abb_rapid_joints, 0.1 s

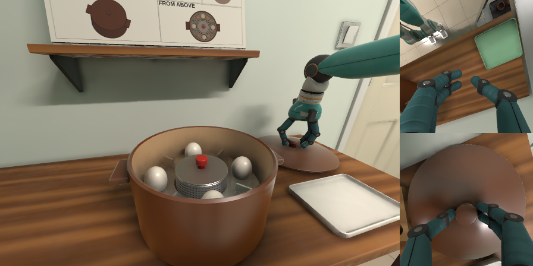R joints 69 59 -63 52 82 -71 116, 599 -457 44, 16 -5 -99, -32 -95 0, 40, tips 0 -28 146, 12 27 147, -12 30 147. L joints 72 87 -54 117 -81 91 110, 389 322 208, 0 -1 -100, 47 88 -1, 16, tips 0 17 146, 12 -16 147, -12 -16 146. Torso joints 482. Base. Head -14 22. Camera 198 -23 275, 90 -23 -37, -24 -97 0
T_ROB_R: MoveAbsJ [68.8,58.5,-63.1,51.8,81.7,-70.8,116.1], vmax, fine, tool0;
T_ROB_R: g_MoveTo 39.8;
T_ROB_R: Set_thumb [0.0,-28.4,145.6];
T_ROB_R: Set_index [11.5,27.4,146.9];
T_ROB_R: Set_middle [-11.5,29.6,146.9];
T_ROB_L: MoveAbsJ [72.1,86.8,-54.4,117.0,-81.0,90.8,110.3], vmax, fine, tool0;
T_ROB_L: g_MoveTo 15.7;
T_ROB_L: Set_thumb [0.0,17.0,145.5];
T_ROB_L: Set_index [11.5,-15.8,146.6];
T_ROB_L: Set_middle [-11.5,-15.8,146.4];
Set_torso [481.8];
Set_base [0.0,0.0,0.0];
Set_head [-14.1,21.9];

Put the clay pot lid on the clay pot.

T_ROB_R: MoveAbsJ [68.8,58.5,-63.1,51.8,81.8,-70.7,116.1], vmax, fine, tool0;
T_ROB_R: g_MoveTo 29.9;
T_ROB_R: Set_thumb [0.0,-23.4,145.6];
T_ROB_R: Set_index [11.5,21.5,146.9];
T_ROB_R: Set_middle [-11.5,23.6,146.9];
T_ROB_L: Set_thumb [0.0,16.6,145.8];
T_ROB_L: Set_index [11.5,-15.9,146.6];
T_ROB_L: Set_middle [-11.5,-15.4,146.4];
Set_base [0.1,0.0,0.0];
Set_head [-14.0,21.9];
